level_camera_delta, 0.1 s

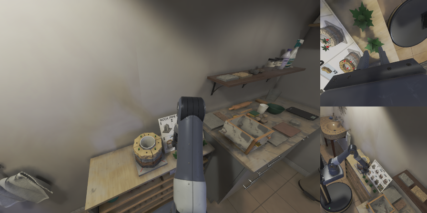R 131 744 515, 0 100 1, 21 1 -98, 30. Base. Camera 829, 0 54 84, 100 0 0

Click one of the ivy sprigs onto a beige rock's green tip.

R501508499500500500500 B500500500
